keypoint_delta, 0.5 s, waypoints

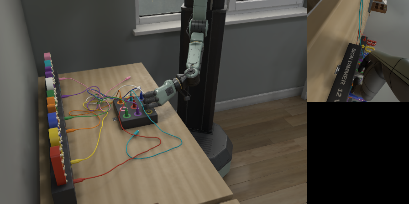R -54 778 1227, -89 40 23, -29 -9 -95, 11, tips 22 35 129, 23 78 130, 8 51 87, -14 48 79. Base. Camera 840, 0 53 85, 100 1 0

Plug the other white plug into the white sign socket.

R533462491502501505499500496t500500500i500499500m500501503r500500500 B500500500
